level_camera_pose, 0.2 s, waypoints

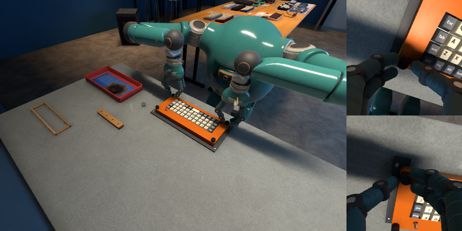R 6 454 624, -1 100 0, 90 1 -44, 16, tips 0 -17 146, 12 16 146, -12 16 147. L 218 454 450, 0 100 0, -94 0 33, 16, tips 0 17 145, 12 -15 146, -12 -16 147. Base. Camera 501, 1 69 72, 100 -1 0
R502613406499600500590501456016t500500500i500500500m500500500 L555614362500600500406500533016t500500500i500500500m500500500 B500500500

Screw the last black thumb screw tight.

R501613406499600500600501505016t500501499 L555614362500600500401500483016i500501499
